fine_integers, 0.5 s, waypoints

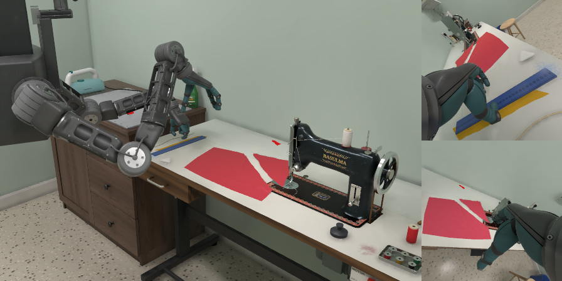R 559 -219 327, 0 0 -100, 100 0 0, 96, tips 15 -12 123, 21 106 124, 4 106 125, -12 107 122. L 615 222 41, 0 0 -100, -39 92 0, 27, tips 16 -18 107, 17 -76 108, 6 -43 74, -10 -40 66. Base. Camera 63 -1602 801, 33 86 -38, 93 -36 0
55888,-21858,32719,-22209,-22216,7,9600,1513,-1207,12307,2108,10574,12421,401,10642,12529,-1248,10680,12158,61524,22220,4117,6167,-30786,38,2710,1590,-1752,10697,1657,-7603,10774,629,-4321,7396,-995,-4030,6615,0,0,0

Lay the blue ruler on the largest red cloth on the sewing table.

55882,-21874,32722,-22205,-22223,19,9600,1492,-1200,12307,2112,10562,12425,393,10631,12533,-1256,10666,12164,61327,23080,-636,6057,-30798,-154,2737,1608,-1730,10697,1662,-7591,10774,631,-4322,7408,-993,-4031,6586,0,0,2
